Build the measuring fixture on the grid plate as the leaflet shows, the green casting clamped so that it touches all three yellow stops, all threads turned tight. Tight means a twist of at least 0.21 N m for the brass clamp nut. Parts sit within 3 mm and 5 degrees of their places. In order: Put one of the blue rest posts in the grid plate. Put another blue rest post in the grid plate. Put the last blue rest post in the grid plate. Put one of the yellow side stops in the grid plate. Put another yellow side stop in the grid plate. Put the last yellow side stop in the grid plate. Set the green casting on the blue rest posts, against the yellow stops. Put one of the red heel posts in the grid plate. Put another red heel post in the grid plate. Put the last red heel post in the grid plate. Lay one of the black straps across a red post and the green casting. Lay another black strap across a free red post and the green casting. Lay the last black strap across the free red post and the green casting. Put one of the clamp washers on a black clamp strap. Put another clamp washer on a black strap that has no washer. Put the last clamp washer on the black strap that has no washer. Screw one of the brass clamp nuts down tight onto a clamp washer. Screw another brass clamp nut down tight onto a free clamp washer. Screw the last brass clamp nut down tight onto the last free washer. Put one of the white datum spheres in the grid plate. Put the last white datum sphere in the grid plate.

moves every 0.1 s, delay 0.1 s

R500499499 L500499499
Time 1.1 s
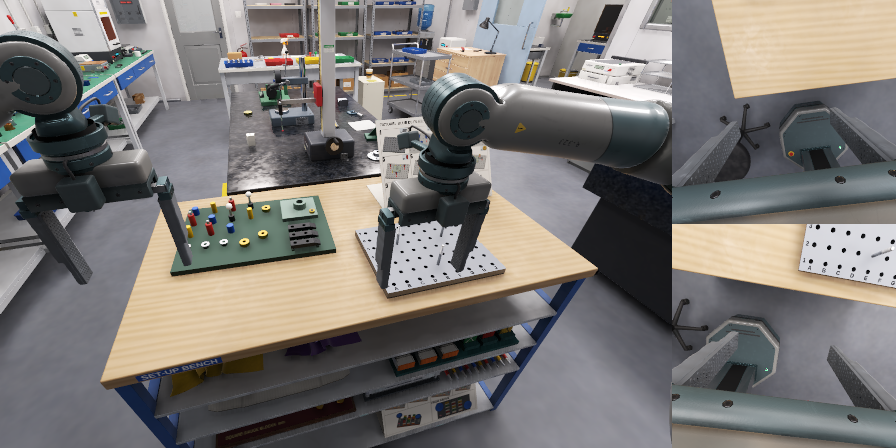C536 R537593341500600500596500528128e620538334 L427581333500600500596500528128e362528279 E484536

B502499496
B509496487
B518492474
B527487460
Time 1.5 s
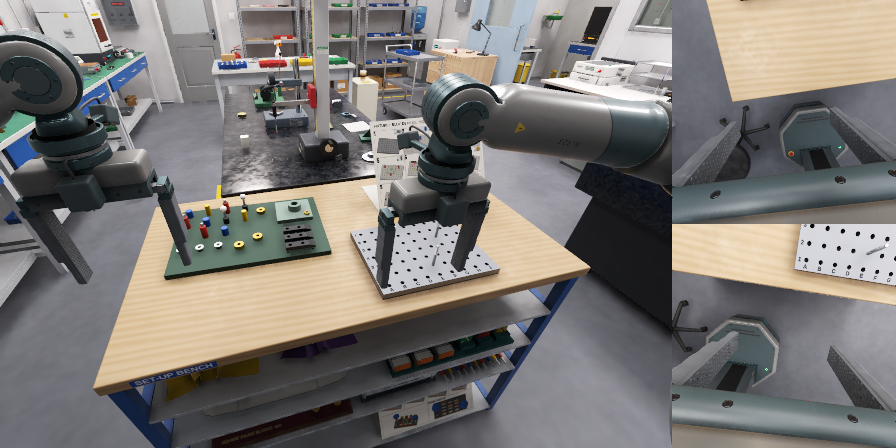C536 R537592342500600500596500528128e620539336 L427581333500600500596500528128e363528281 E484536

B534483449
B540480440
B544477433
B547475428
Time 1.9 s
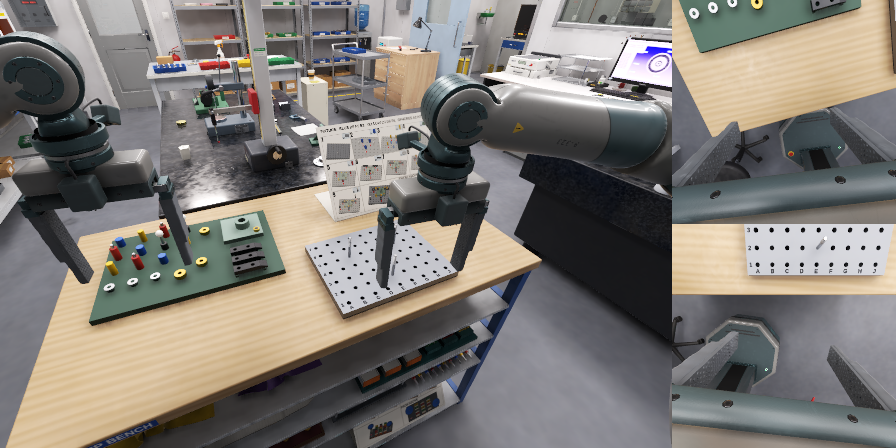C536 R537593341500600500596500528128e620538334 L427582333500600500596500528128e363528280 E484536

B548474425
B548474425
B546476429
B542478434
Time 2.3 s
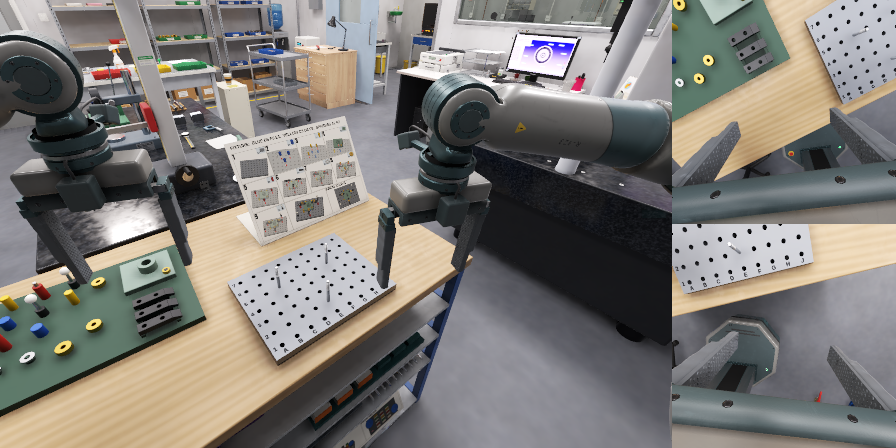C536 R537593341500600499596500528128e620538333 L427581332500600499596500528128e362528279 E484536

B537481442
B532484452
B524488463
B515493476
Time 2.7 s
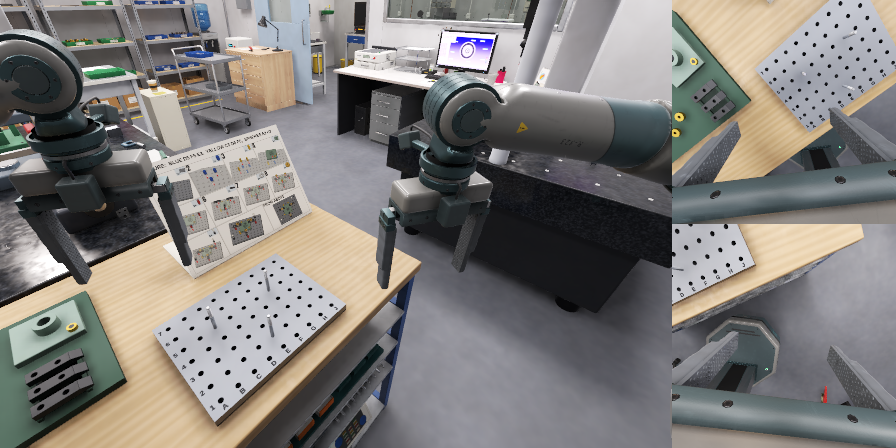C536 R537593340500600499596500528128e620538332 L427581332500600499596500528128e362528278 E484536

B507497489
hold
hold
hold
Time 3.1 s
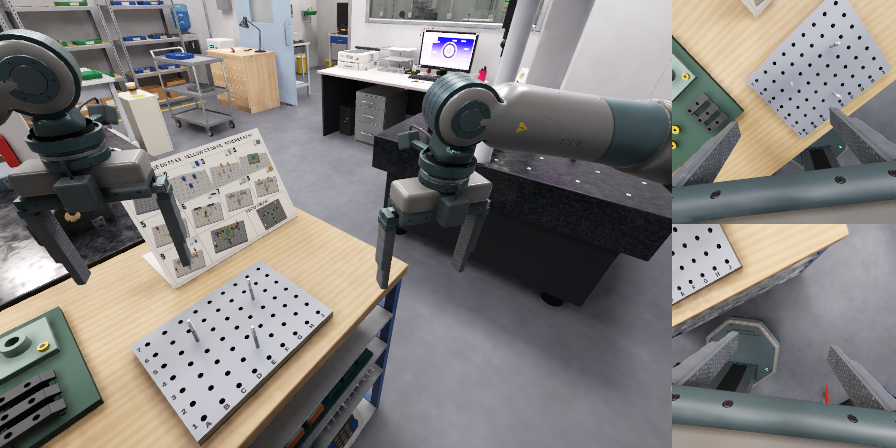C536 R537592341500600500596500528128e620538334 L427581332500600500596500528128e362528279 E484536

hold
hold
hold
hold
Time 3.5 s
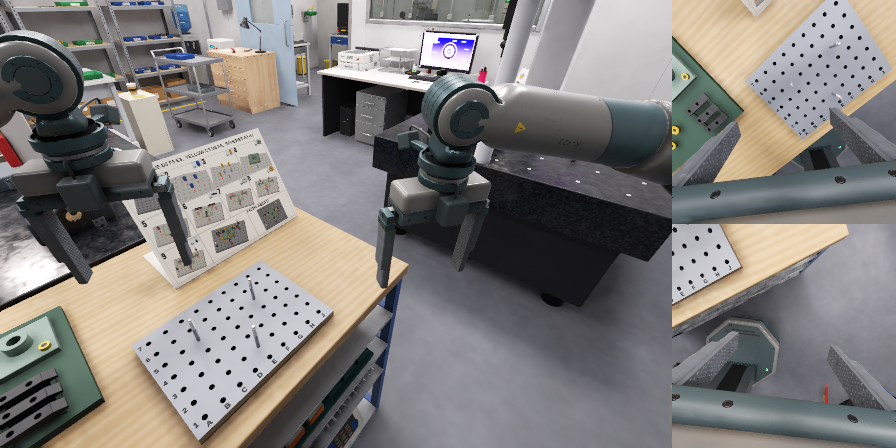C536 R537593341500600499596500528128e620538333 L427581333500600500596500528128e362528279 E484536

hold
E506501
E528505
E560511
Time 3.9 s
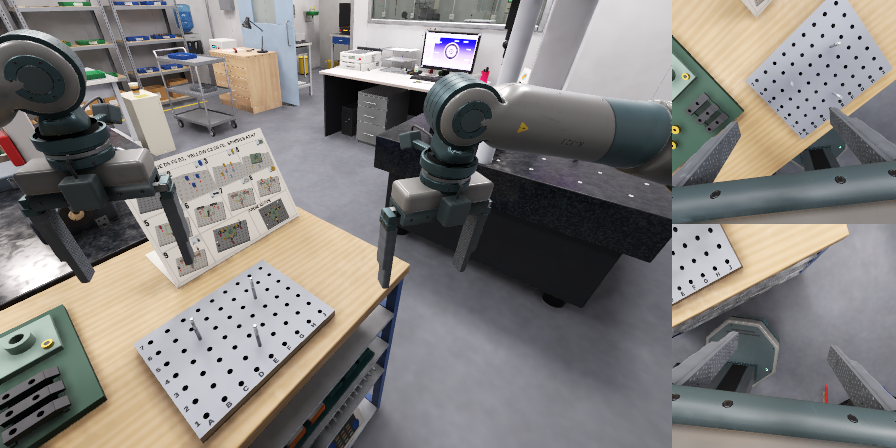C537 R540592340500600500597500525128e623538330 L430581335500600500597500525128e364528284 E486536

E593518
E616523
E625524
E618522
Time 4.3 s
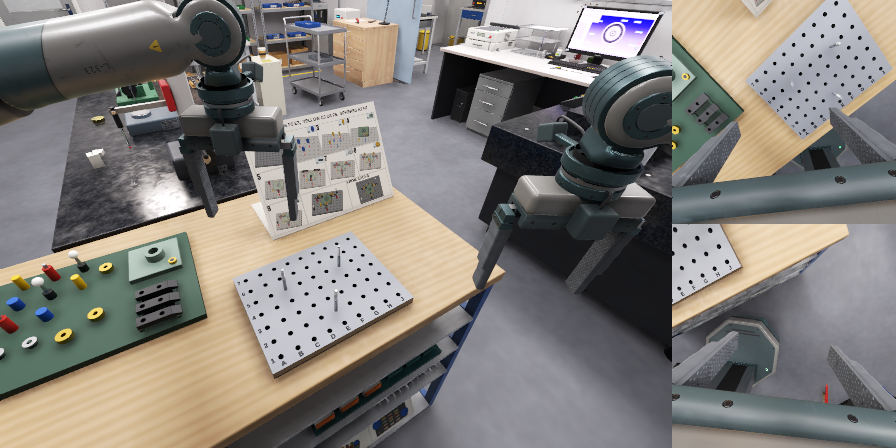C542 R585590313500600500598500480128e656536268 L483579356500600500598500481128e402526339 E512541

E594518
E559511
hold
hold
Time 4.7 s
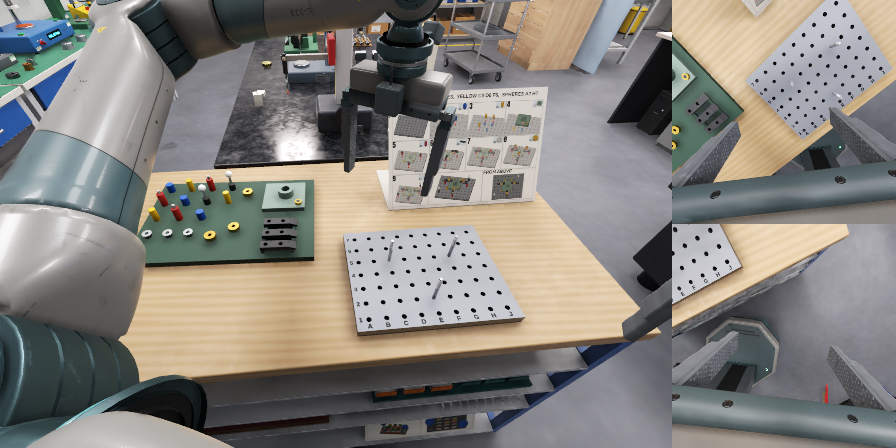C545 R608589283500600500587500450128e660535218 L525578356500600500587500450128e442525366 E530545

hold
hold
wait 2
L489496503500498500460
L478493508500495500460
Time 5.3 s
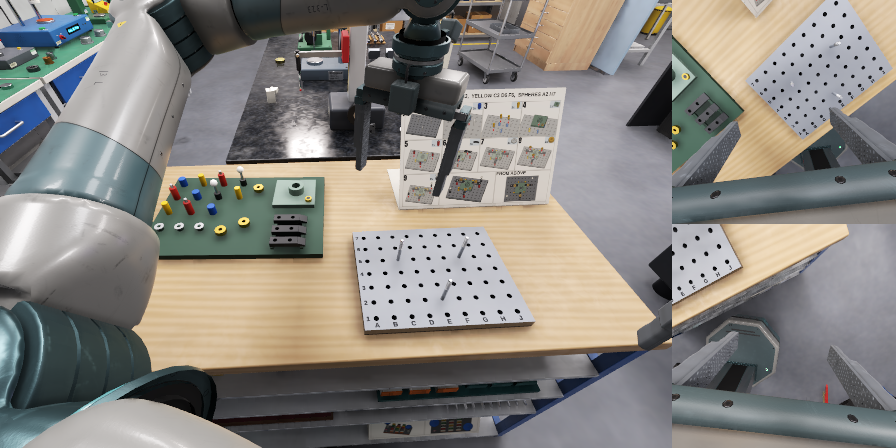C545 R608589281500600500586500449128e660535216 L526578356500600500586500449119e443525367 E531545

L460492515500491500460
L445493520500487500460
L435495524500484500460e440508490
L432496525500483500482e437507486
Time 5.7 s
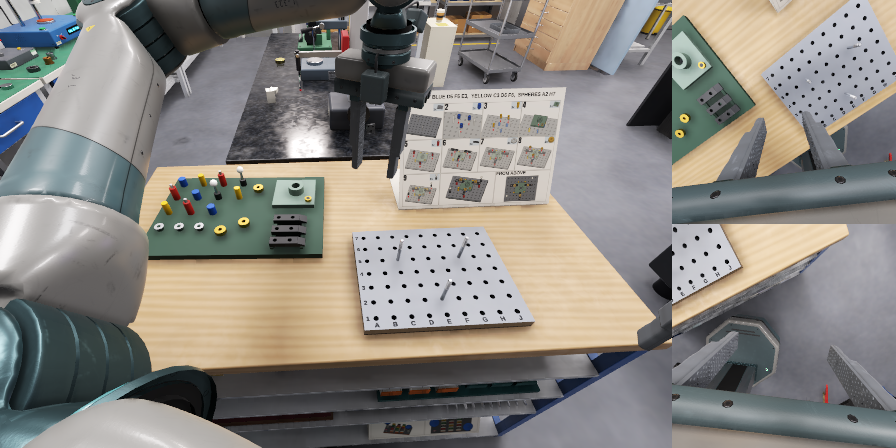C545 R608589281500600500586500449128e660535216 L512576362500600500592500460043e429526365 E531545

L431497526500482500500
L431498525500482500500
L431498525500482500500
L431498525500482501500
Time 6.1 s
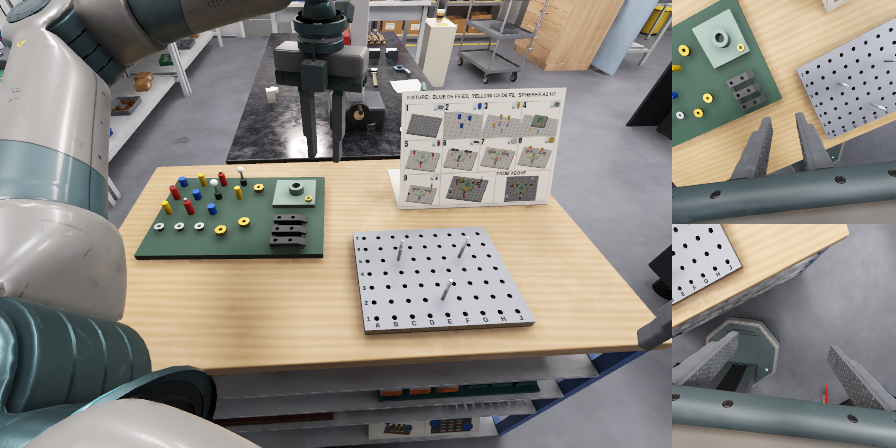C545 R608589281500600500586500449128e660535216 L490575370501600500598499479034e409530359 E531545

L431499526500482501500e449513476
L431500526500482501500e453512475
L431501526500482501500
L431502525501482501500
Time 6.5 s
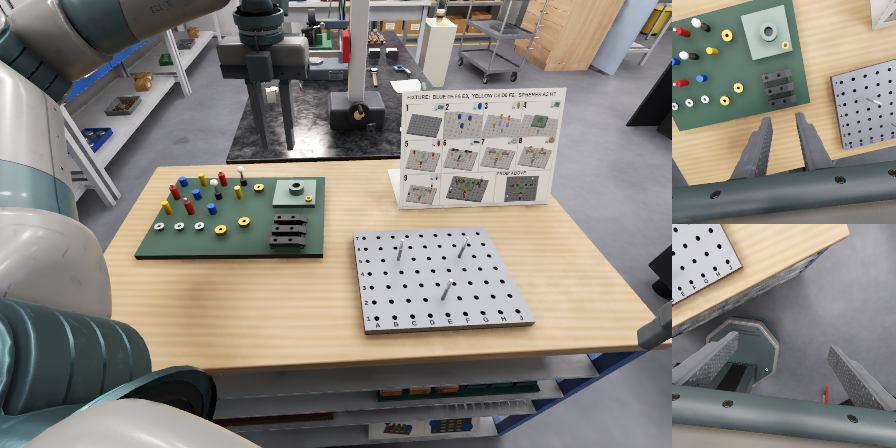C545 R608589281500600500586500449128e660535216 L469575379501600499600499499034e393534351 E531545

L432506525501482501500
L433511525501483501500
L434519524500483501500
L437526523500482501500
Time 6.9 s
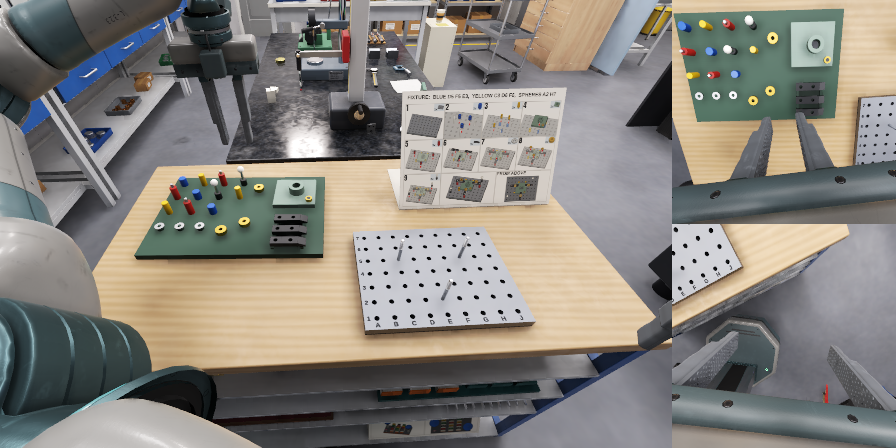C545 R608589281500600500586500449128e660535216 L447578387500600500598500518034e381540342 E531545

L441535521500482501500
L447543519501482500500
L454551516501482500500
L461557514501482500500
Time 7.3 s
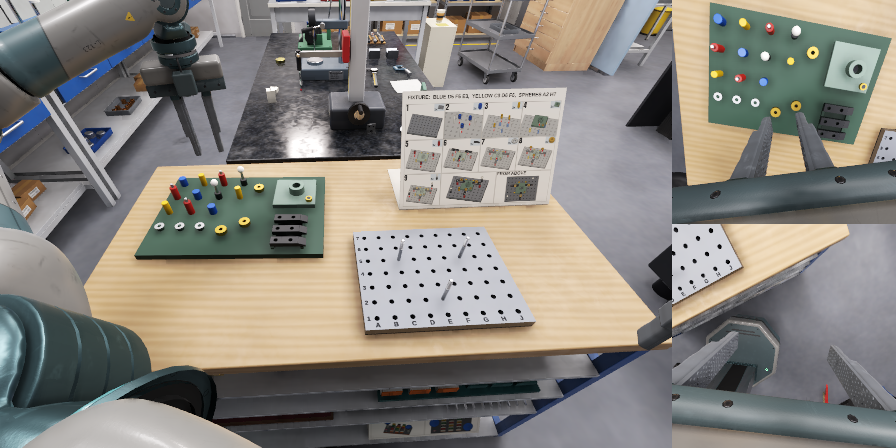C545 R608589281500600500586500449128e661535216 L430592394501600499593500537034e373546335 E531545

L470563511501482501500
L477566508501482501500
L484565505501483501500
L490561502501483500500
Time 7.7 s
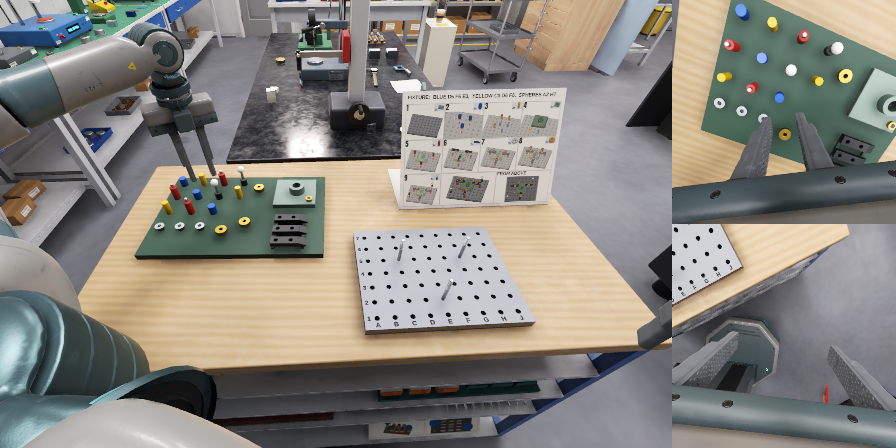C545 R609589282500600500586500449128e661535216 L422612397500600499584500555034e369550331 E531545

L494550501501485500500
L497538499501488500500
L499522499
hold
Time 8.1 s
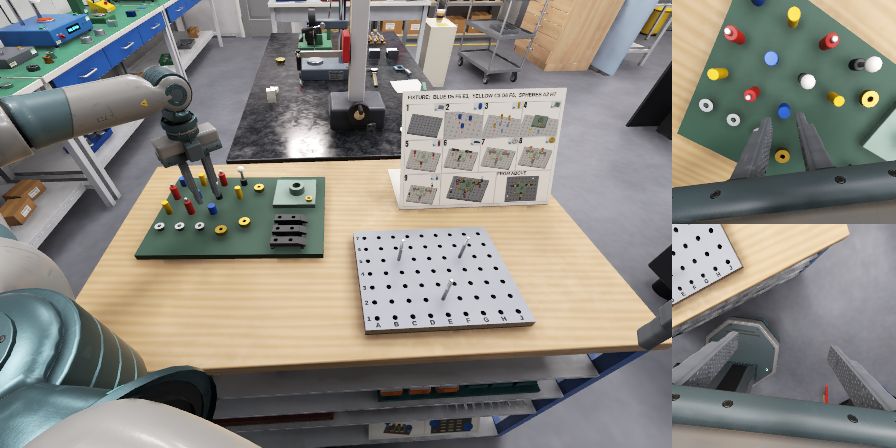C545 R609589281500600500586500449128e661535216 L420627398500600500575500566034e369552330 E531545

hold
hold
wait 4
L501497498
L501497498500499500500
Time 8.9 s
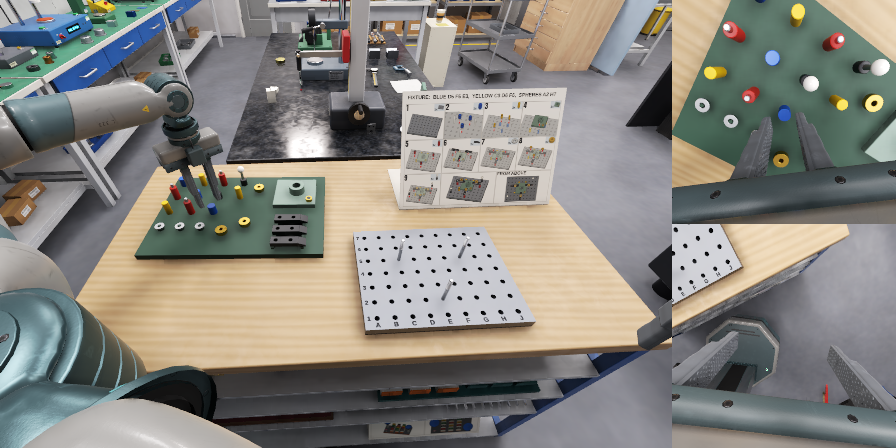C545 R609589282500600500586500449128e661535216 L420627398500600500574500567034e369552330 E531545

hold
hold
hold
L499505501
L498512503
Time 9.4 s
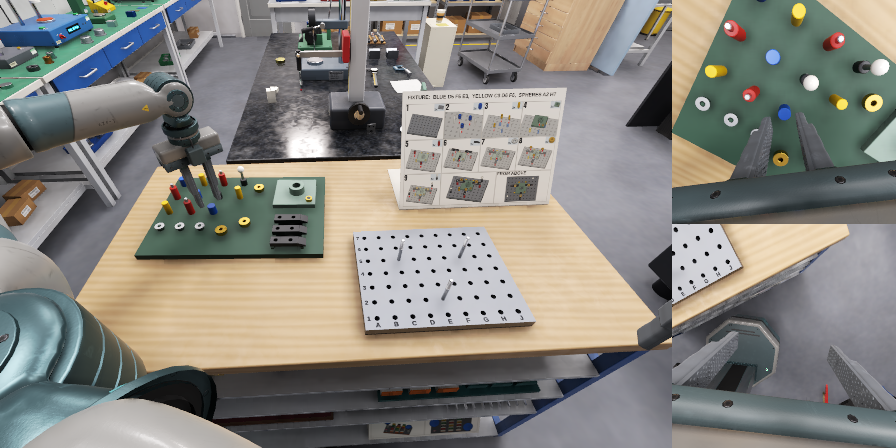C545 R609589282500600500586500449128e661535216 L420627398500600500574500567034e369552330 E531545

L498520503
L499523502
L500519500e503500505
L500513499e502499503
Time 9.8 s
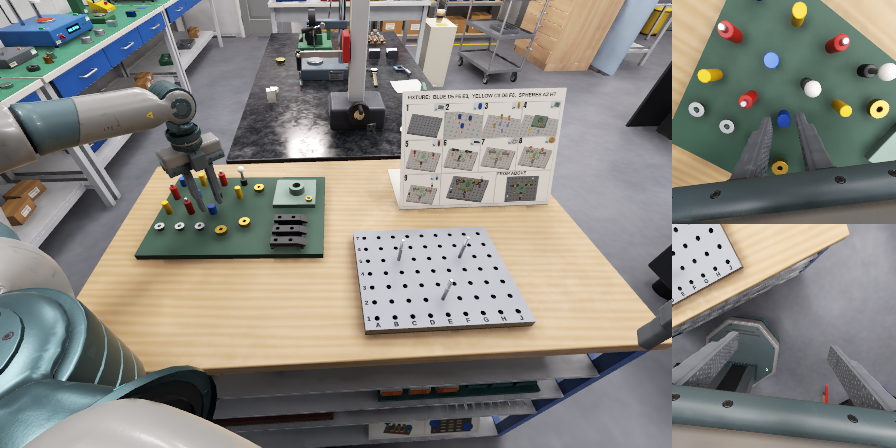C545 R609589282500600500586500449128e661535216 L420633399500600500574500567034e370553331 E531545

Le501499502
hold
hold
hold
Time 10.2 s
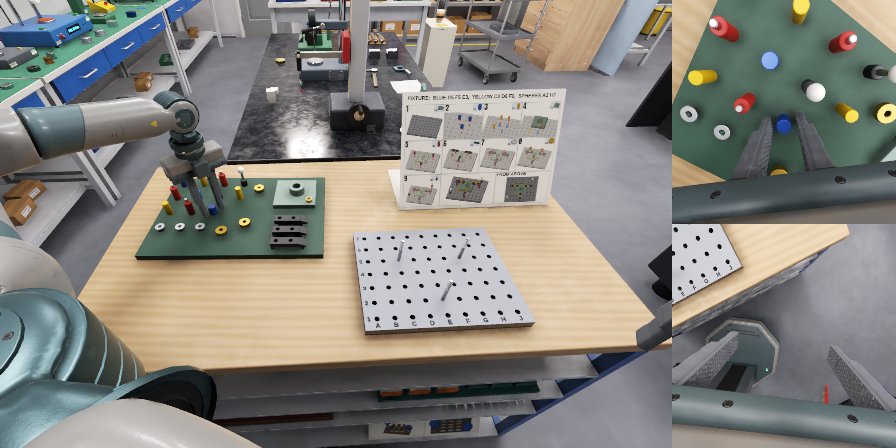C545 R609589281500600500586500449128e661535216 L420636399500600500574500567034e370553332 E531545

hold
L500499499500500500466
hold
hold
hold
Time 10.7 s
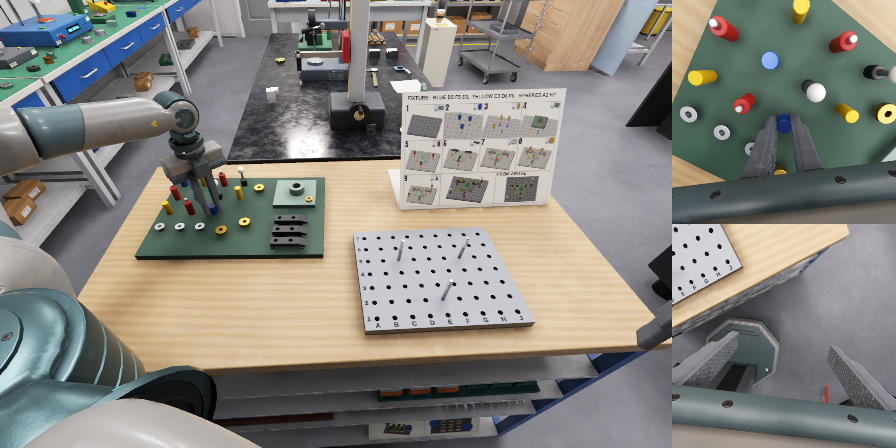C545 R609589282500600500586500449128e661535216 L419637399500600500574500567018e370553332 E531545

L500493498
L500482498
L506468497
L517455494
L532452490500499500500
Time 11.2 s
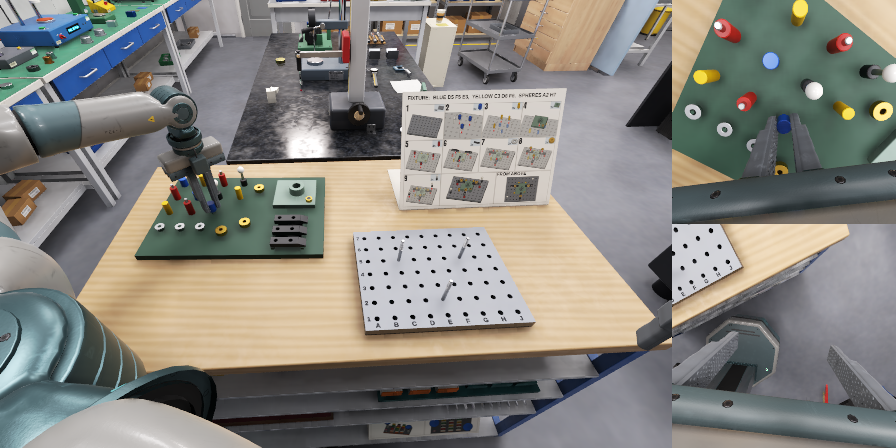C545 R609589281500600500586500449128e661535216 L420631399500600500574500568018e369552331 E531545

L547458485
Re500502501 L557468482500498500500e520490522
L564477480
L567484479500498500500
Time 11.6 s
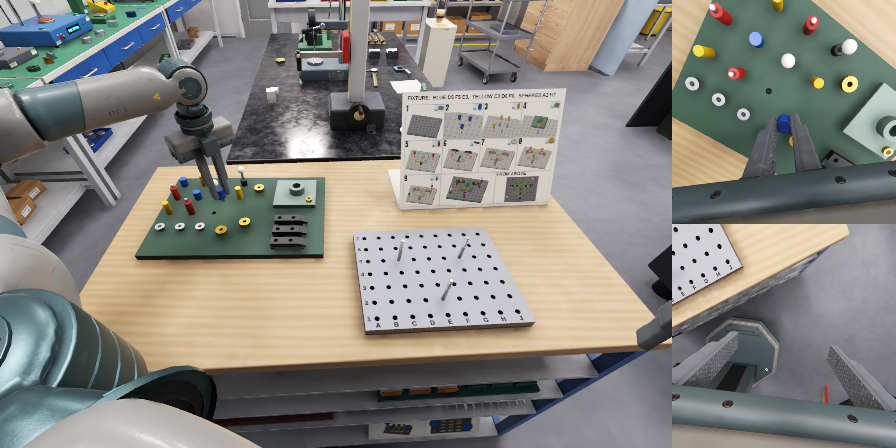C545 R609589282500600500586500449128e661535216 L435618395500600500573500569018e374550337 E531545

L568489478
L569492478500498500500
L570495478499498499500e541490533
L570497478499498499500e544491533
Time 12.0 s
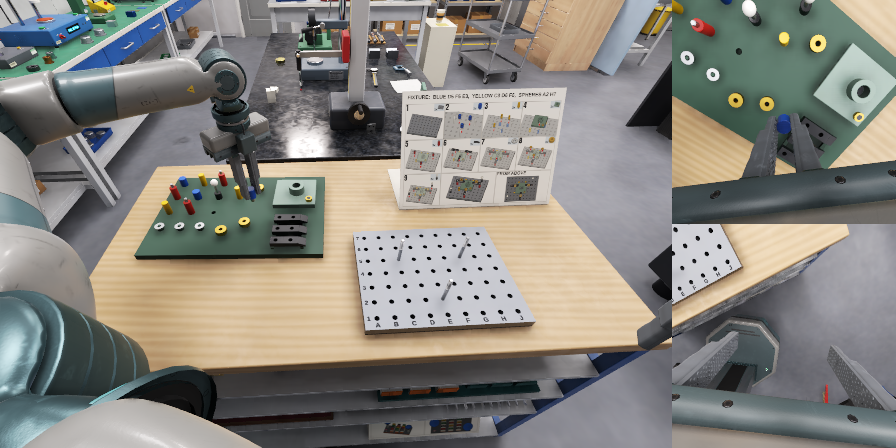C545 R608589281500600500586500449128e660535216 L456615389499600501571500570018e385547346 E531545

L570497478500498499500e549490533
L570498478500498499500
L570499478500498499500
L569499478500498499500
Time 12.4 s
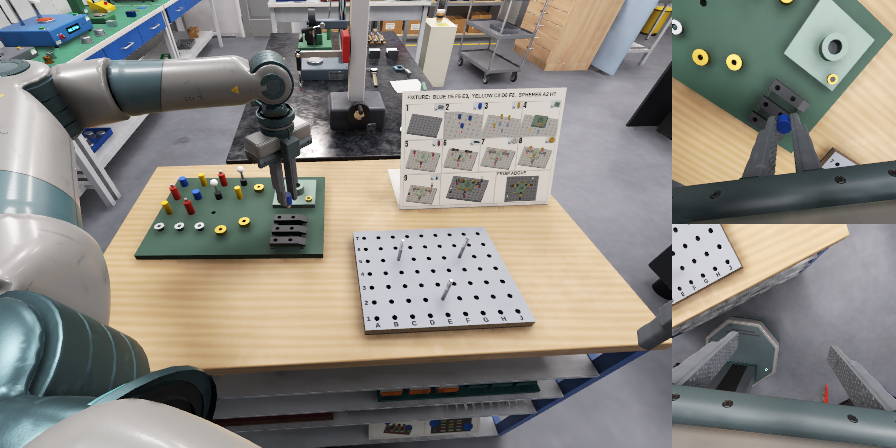C545 R608589281500600500586500449128e660535216 L479614382500600500570500572018e400544357 E531545

L569499479500498500500
L569498479500498500500
L570499478e566494522
L570499478500498499500
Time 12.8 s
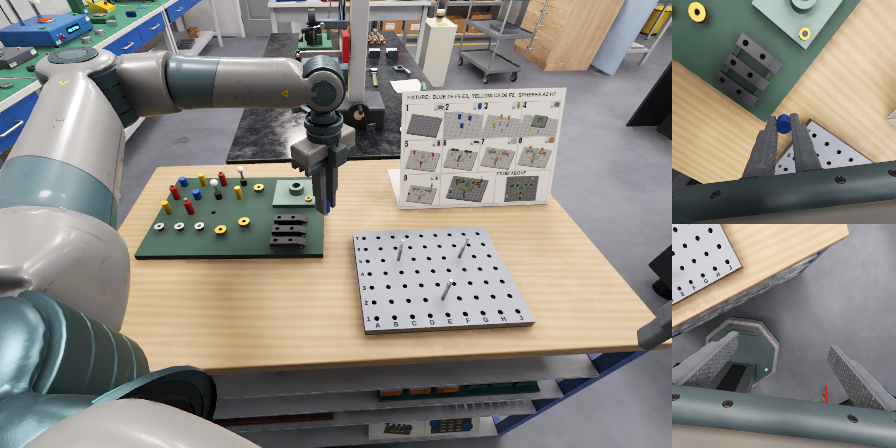C545 R608589281500600500586500449128e660535216 L501614376499600500568500573018e419543365 E531545

L570499478500498499500
L569499479500498499500
L569499478500498499500
L569499479e570499505
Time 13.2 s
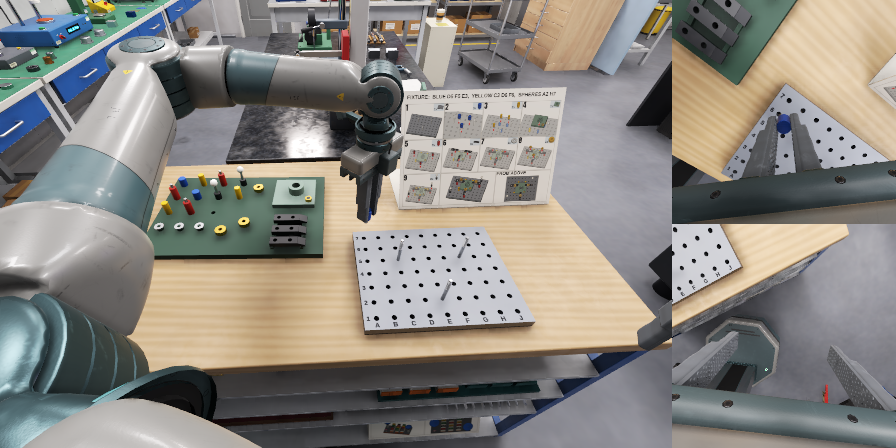C545 R608589281500600500586500449128e660535216 L523614370499600500567501575018e441542369 E531545

L569500479501498499500e571498501
L569503479501498499500e572499497
L568509479
L562518481500498499500
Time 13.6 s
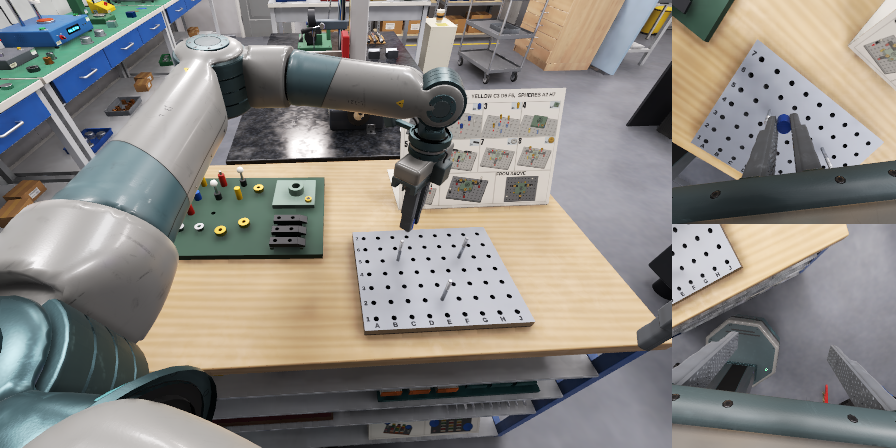C545 R608589281500600500586500449128e660535216 L545615363499600500565500576018e463541369 E531545

L552530484500498499500
L537535488
L522534492
L510525496501499499500
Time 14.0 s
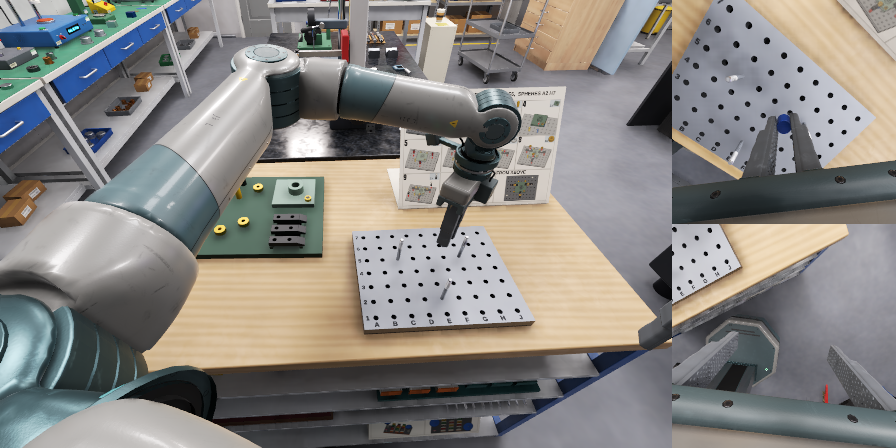C545 R608589281500600500586500449128e659535216 L561623359499600500563501577018e478547367 E531545

hold
L500506499
hold
hold
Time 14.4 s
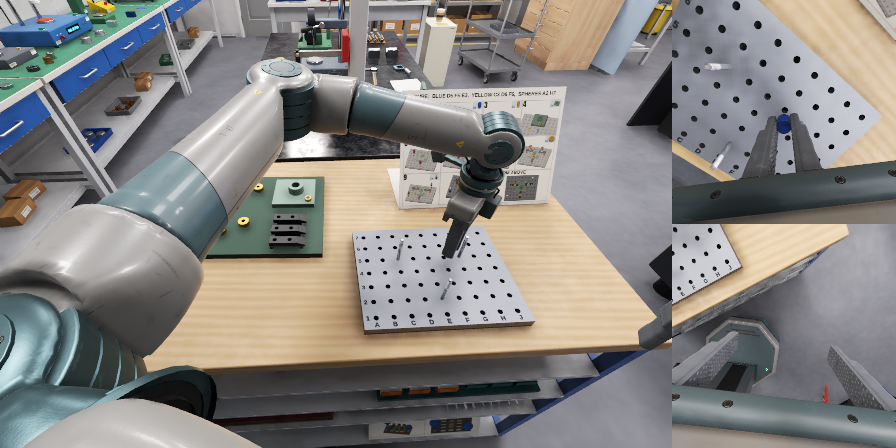C545 R608589281500600500586500449128e660535216 L563629358500600500563500578018e479549367 E531545

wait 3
L498499500
L497499500
L496499500
L497499500
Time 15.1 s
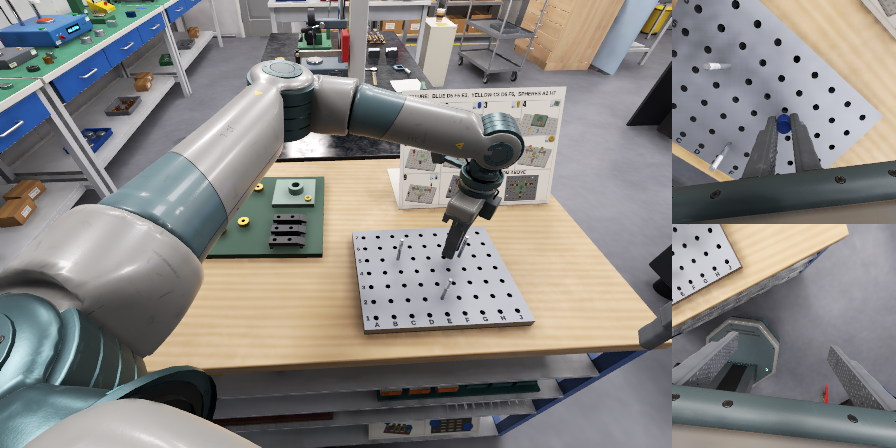C545 R608589281500600500586500449128e660535216 L563629358500600500563500578018e479549367 E531545

hold
hold
hold
L498499502
L497500504
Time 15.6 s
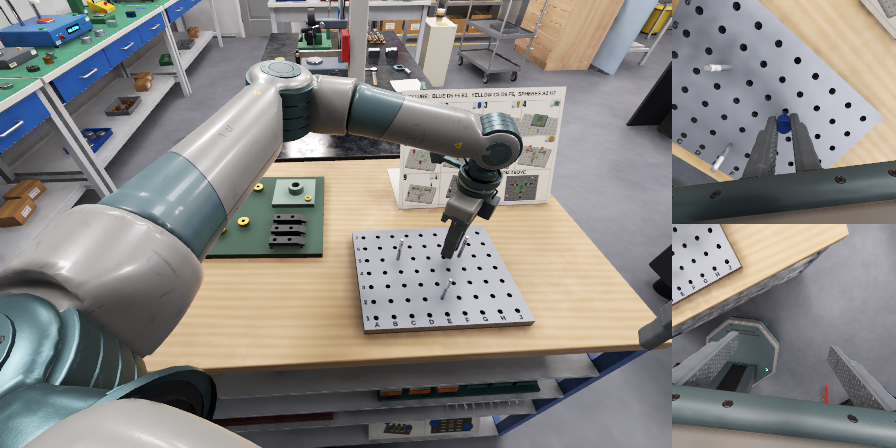C545 R608589281500600500586500449128e660535216 L563629358500600500563500578018e479549367 E531545

L496500506
L496501505
L497503503
L497505501
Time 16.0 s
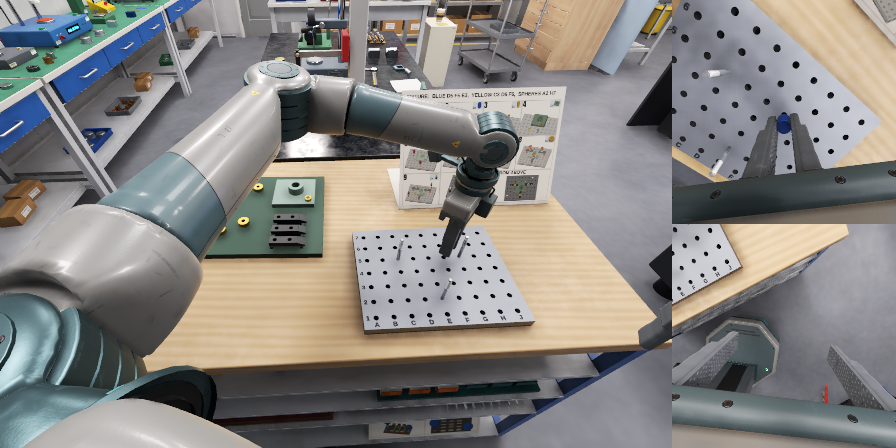C545 R608589281500600500586500449128e660535216 L562629360500600500563500578018e478550367 E531545

L498506500
L498506500
L499507500
L499507499
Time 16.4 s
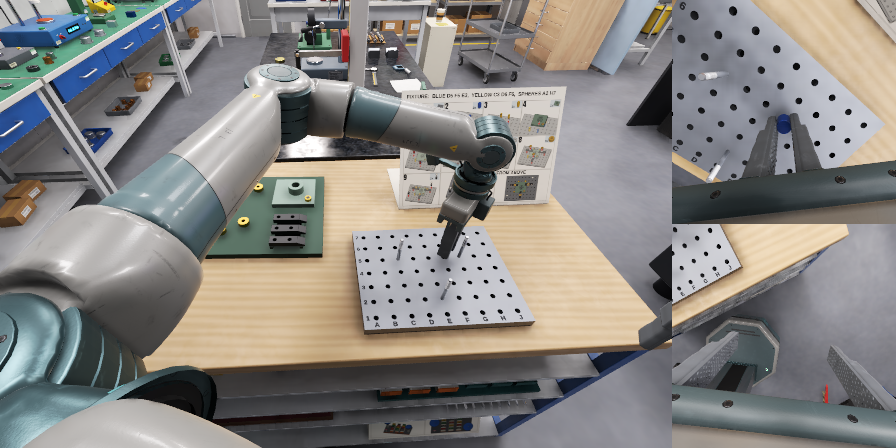C545 R608589281500600500586500449128e660535216 L562632360500600500563500578018e478551367 E531545

L498507500
L498507500
L498505500
hold
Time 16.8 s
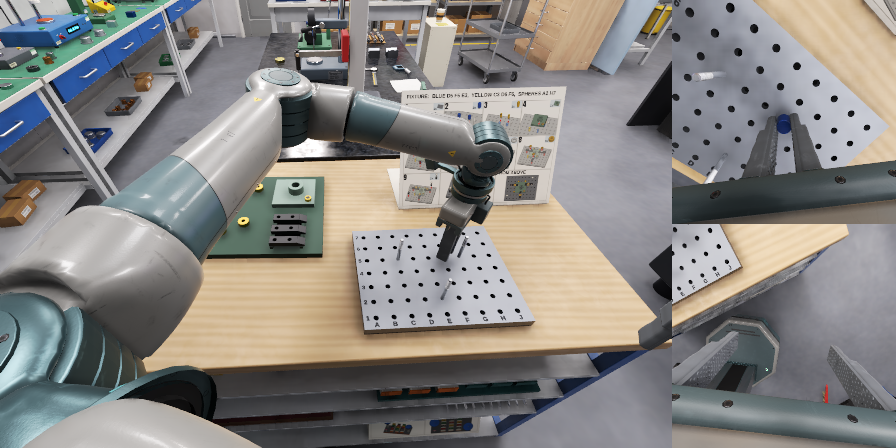C545 R608589281500600500586500449128e660535216 L562634360500600500563500578018e478552367 E531545

hold
hold
L499500500500500500516
hold
hold
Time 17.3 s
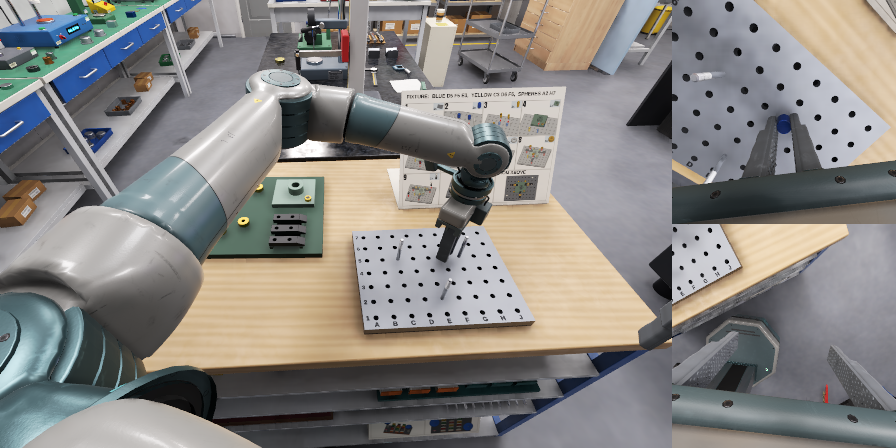C545 R608589281500600500586500449128e660535216 L562634360500600500563500578034e478553367 E531545

hold
L499497499
L498486499
L495474500
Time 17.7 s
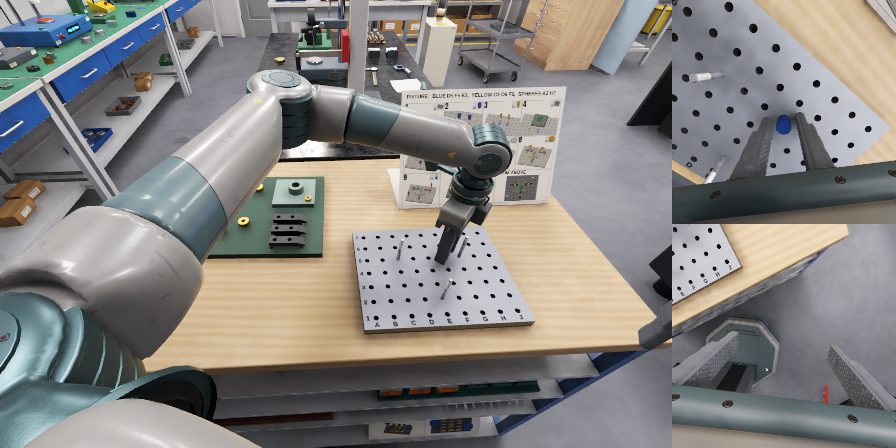C545 R608589281500600500586500449128e660535216 L562634360500600500563500578034e478552367 E531545

L485459504
L473451508500501500500
L457453514
L444461518500502500500e446478507
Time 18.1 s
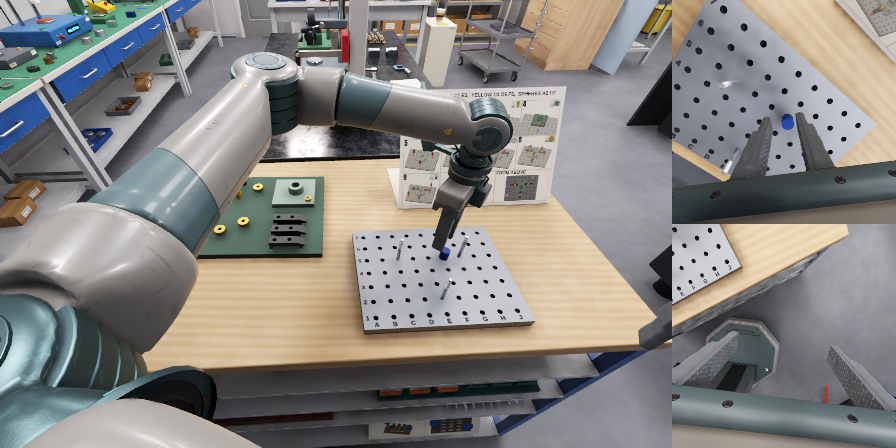C545 R608589281500600500586500449128e660535216 L555620362500600501563499577034e470545369 E531545

L435473522e440483505
L432480523499502500500
L430488523499502501500
L429490524
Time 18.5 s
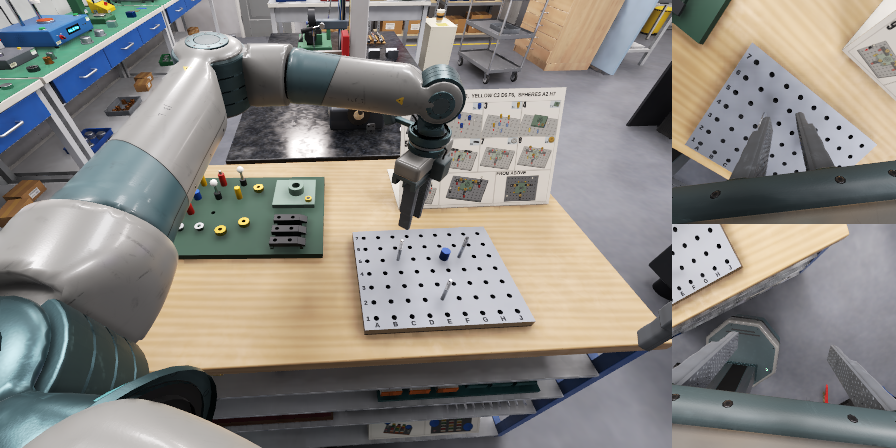C545 R608589281500600500586500449128e660535216 L535613370501600500565499576034e449540370 E531545

L428494524500502501500
L428496524
L428498523500502500500e435502487
L428499524
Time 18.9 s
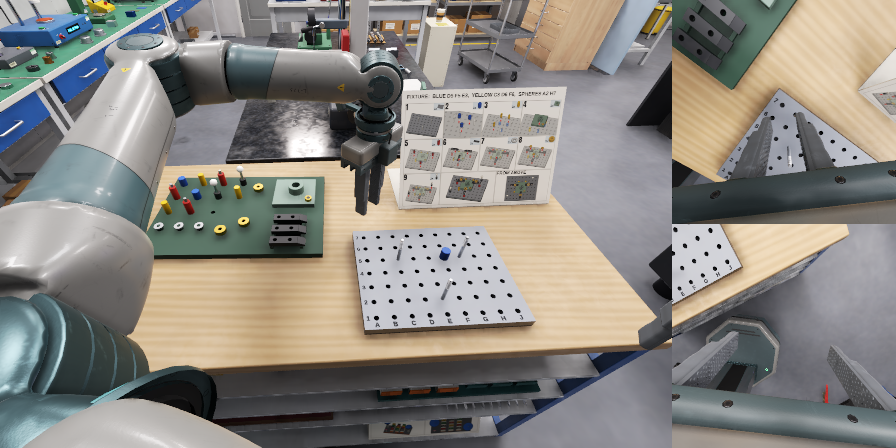C545 R608589281500600500586500449128e660535216 L512612377501600500566499575034e427541367 E531545

L428499523500502501500
L428500524500502501500
L429499523500502501500
L429499523
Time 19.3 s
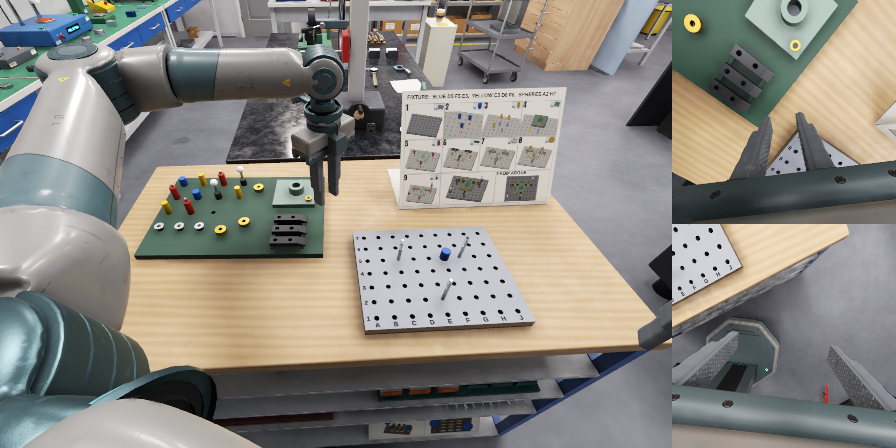C545 R608589281500600500586500449128e660535216 L490612385501600500568499573034e408543360 E531545

L429499523500502501500
L429499524e455503474
L428499524500502500500
L429499523
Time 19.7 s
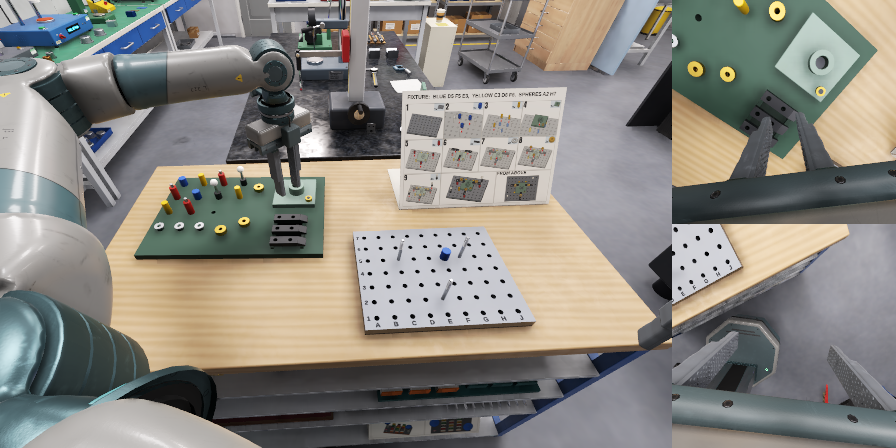C545 R608589281500600500586500449128e660535216 L467612393501600500569500572034e392545352 E531545

L429499523500502500500
L429499523
L429499523500502501500
L429499523
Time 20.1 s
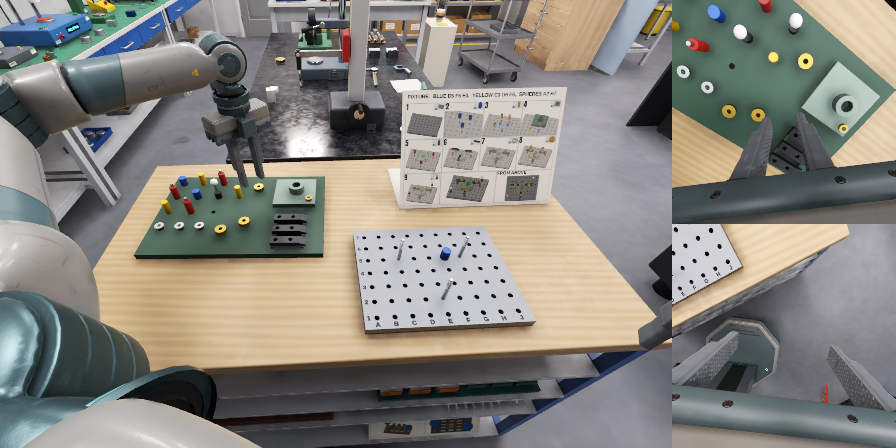C545 R608589281500600500586500449128e660535216 L445612401501600499571500571034e381547343 E531545

L429500523501502501500
L429502523
L430507523501502501500e487501486
L433513522
